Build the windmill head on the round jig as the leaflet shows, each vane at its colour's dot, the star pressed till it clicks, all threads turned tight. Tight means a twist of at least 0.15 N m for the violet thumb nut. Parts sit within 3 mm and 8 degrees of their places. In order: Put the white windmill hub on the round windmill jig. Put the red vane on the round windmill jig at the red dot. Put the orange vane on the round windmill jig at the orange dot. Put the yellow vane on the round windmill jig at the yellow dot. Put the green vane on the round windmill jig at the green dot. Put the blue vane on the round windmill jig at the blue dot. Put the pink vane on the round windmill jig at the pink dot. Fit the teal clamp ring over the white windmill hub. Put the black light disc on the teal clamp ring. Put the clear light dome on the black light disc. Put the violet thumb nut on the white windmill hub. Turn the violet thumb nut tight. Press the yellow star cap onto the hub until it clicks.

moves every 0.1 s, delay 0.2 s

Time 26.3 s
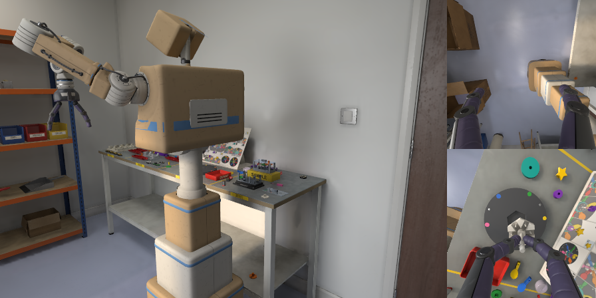C511 R467587708494599515538489592002t500491646i500510647e494549637 L344524541500600500571500571126t500575646i500426647e351450488

R499524500492500497500i500480490
R502514499
R502506498
hold
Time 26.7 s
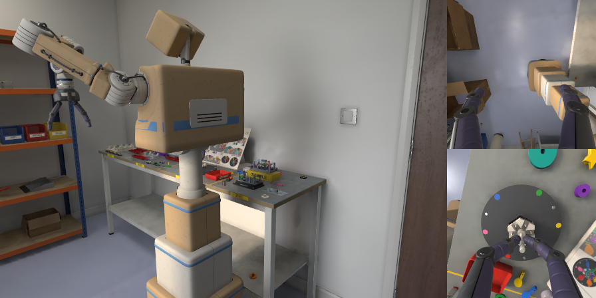C511 R464600709501600499538500593002t500491646i500510647e491540647 L344524541500600500571500571126t500575646i500426647e351450488

hold
hold
hold
hold
hold
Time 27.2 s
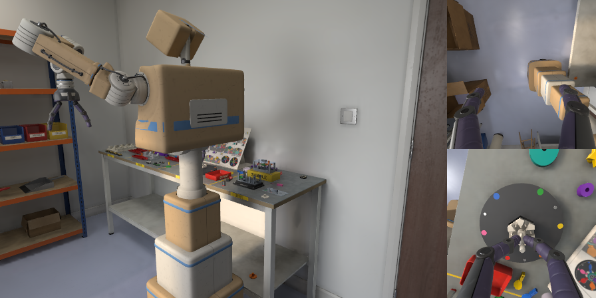C511 R464601709500600500538500593002t500491646i500510647e491540647 L344524541500600500571500571126t500575646i500426647e351450488

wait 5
R501499499
R500500499
R500500499
R500500499
R501501499
R501502499
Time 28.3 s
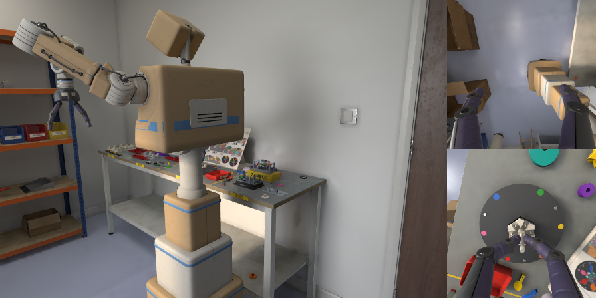C511 R464601709500600500538500593002t500491646i500510647e491540647 L344524541500600500571500571126t500575646i500426647e351450488

R501503499
R501503499
R501502499
R501501499
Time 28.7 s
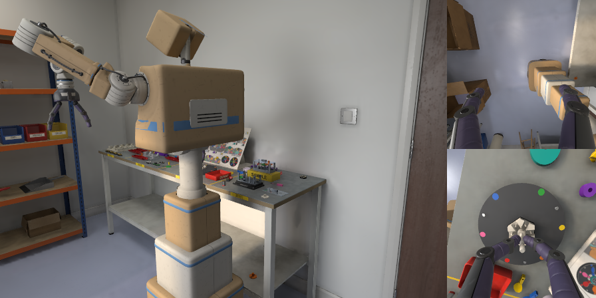C511 R464603709500600500538500593002t500491646i500510647e491539647 L344524541500600500571500571126t500575646i500426647e351450488

R501501499
hold
R501500499
hold
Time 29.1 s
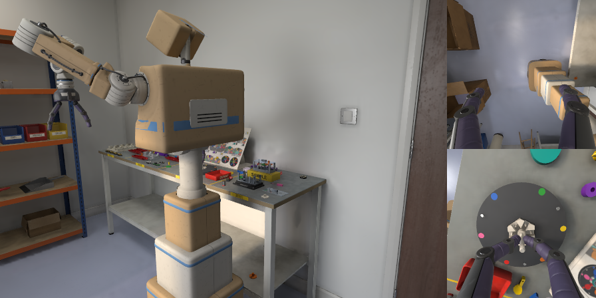C511 R464604709500600500538500593002t500491646i500510647e491539647 L344524541500600500571500571126t500575646i500426647e351450488

hold
R501499498
hold
R501500499
